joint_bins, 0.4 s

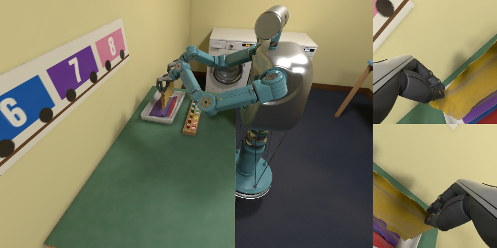R joints 64 16 -41 87 18 -84 39, 657 -132 203, 17 0 -99, 98 -2 17, 0, tips 15 35 125, 21 49 125, 4 51 125. L joints 70 11 -53 79 19 -81 48, 661 62 198, 17 -1 -99, -99 1 -17, 0, tips 15 -39 125, 23 -50 126, 5 -49 126. Torso joints 289. Base. Camera 285 1032 818, 17 -73 -66, -97 -23 1

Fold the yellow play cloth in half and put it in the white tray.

128 128 128 127 128 129 128 0 128 128 128 128 128 128 128 128 128 127 128 128 128 127 129 128 0 128 128 128 128 128 128 128 128 128 128 128 128 128
